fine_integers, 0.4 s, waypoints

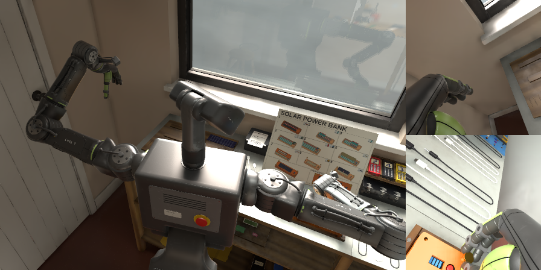R 218 -529 49, 0 -3 -100, -26 -97 3, 7, tips 16 36 124, 25 59 126, 7 57 125, -10 43 56, -22 42 51. L 401 445 395, 0 0 -100, -100 0 0, 96, tips 15 12 123, 21 -106 124, 4 -106 125, -13 -107 122, -28 -104 102. Base. Camera -556 -154 1006, 77 17 -62, 24 -97 3
21819,-52884,4864,30872,-4084,131,654,1612,3647,12409,2516,5926,12628,658,5675,12511,-998,4340,5570,-2183,4228,5098,40077,44490,39494,22216,-22206,-13,9600,1505,1200,12308,2108,-10565,12424,400,-10619,12530,-1253,-10691,12154,-2813,-10437,10222,0,0,0

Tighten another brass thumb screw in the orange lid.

22186,-52949,4968,28665,-12114,-124,0,1786,4652,12094,2230,4847,12255,619,5233,12312,-1029,4283,5586,-2133,4188,5140,40167,44493,39465,22216,-22206,-6,9600,1505,1200,12308,2108,-10565,12424,400,-10618,12530,-1253,-10691,12154,-2813,-10437,10222,12,-4,-1
